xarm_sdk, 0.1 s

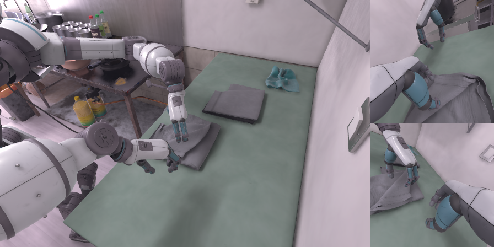R 661 -195 135, 7 10 -99, 96 27 9, 39, tips 21 28 153, 30 88 155, 5 88 155. L 707 7 96, 1 -3 -100, -29 96 -3, 58, tips 22 -19 153, 30 -97 155, 6 -98 154. Base. Camera 785 -590 697, -6 73 -68, 100 3 -5
right.set_servo_cartesian([661.4, -194.5, 135.3, 174.8, -4.3, 105.9])
right.set_gripper_position(279)
right.move_thumb(21.2, 28.3, 153.0)
right.move_index(30.1, 87.6, 154.6)
right.move_middle(5.5, 87.8, 154.5)
left.set_servo_cartesian([707.2, 6.9, 96.1, -178.1, -0.2, -163.1])
left.set_gripper_position(416)
left.move_thumb(21.5, -19.0, 153.3)
left.move_index(30.1, -97.4, 154.7)
left.move_middle(5.8, -97.9, 154.3)
base.move(0.0, 0.0, 0.0)

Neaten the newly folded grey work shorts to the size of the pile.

right.set_servo_cartesian([661.8, -194.7, 135.2, 174.7, -4.4, 106.0])
right.move_thumb(21.3, 28.0, 153.0)
right.move_index(30.0, 87.4, 154.5)
right.move_middle(5.5, 87.9, 154.5)
left.set_servo_cartesian([719.1, -18.5, 99.1, -178.8, -0.2, -169.1])
left.set_gripper_position(364)
left.move_thumb(21.5, -23.0, 153.3)
left.move_index(30.1, -92.4, 154.7)
left.move_middle(5.8, -92.9, 154.3)
